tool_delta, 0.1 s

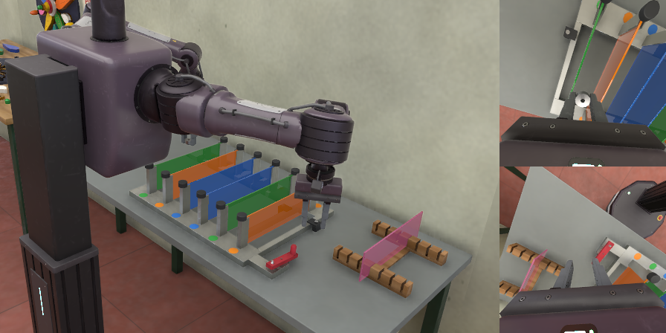R 201 708 1162, 0 100 0, -99 0 13, 36. L -162 717 1654, 0 100 0, 88 0 -48, 26. Base. Camera 891, 2 44 90, 100 -6 0

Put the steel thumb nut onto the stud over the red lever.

R500500500 L500500500500500500474 B496444500
